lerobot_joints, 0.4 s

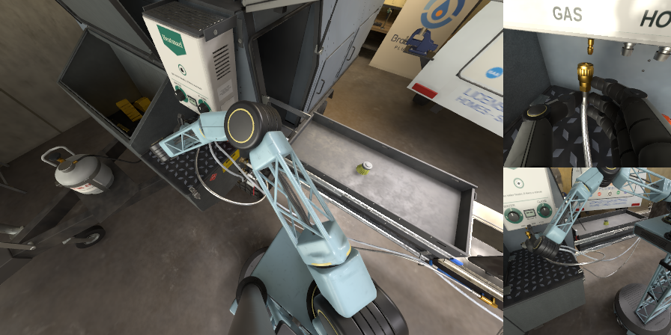R joints -63 65 40 78 63 -87 37, 363 867 1204, 92 26 -30, 27 -96 0, 7, tips 0 -19 174, 30 13 179, 0 11 178, -30 10 179. Torso joints 717. Base. Camera -7 245 1853, 41 31 -86, 61 -80 0
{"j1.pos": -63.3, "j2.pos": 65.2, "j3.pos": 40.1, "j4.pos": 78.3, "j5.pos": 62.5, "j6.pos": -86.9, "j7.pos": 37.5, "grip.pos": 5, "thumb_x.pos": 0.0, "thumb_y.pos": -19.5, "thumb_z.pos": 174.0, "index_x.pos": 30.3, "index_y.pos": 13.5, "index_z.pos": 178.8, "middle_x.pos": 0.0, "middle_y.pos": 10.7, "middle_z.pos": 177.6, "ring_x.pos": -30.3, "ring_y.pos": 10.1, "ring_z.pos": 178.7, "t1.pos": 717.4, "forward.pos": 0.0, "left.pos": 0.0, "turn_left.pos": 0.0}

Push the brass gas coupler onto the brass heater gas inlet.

{"j1.pos": -62.4, "j2.pos": 64.6, "j3.pos": 41.2, "j4.pos": 78.6, "j5.pos": 63.3, "j6.pos": -86.3, "j7.pos": 38.3, "grip.pos": 0, "thumb_x.pos": 0.0, "thumb_y.pos": 14.5, "thumb_z.pos": 155.8, "index_x.pos": 30.3, "index_y.pos": -7.8, "index_z.pos": 168.8, "middle_x.pos": 0.0, "middle_y.pos": -7.8, "middle_z.pos": 168.3, "ring_x.pos": -30.3, "ring_y.pos": -12.2, "ring_z.pos": 168.1, "t1.pos": 717.4, "forward.pos": 0.0, "left.pos": 0.0, "turn_left.pos": 0.0}
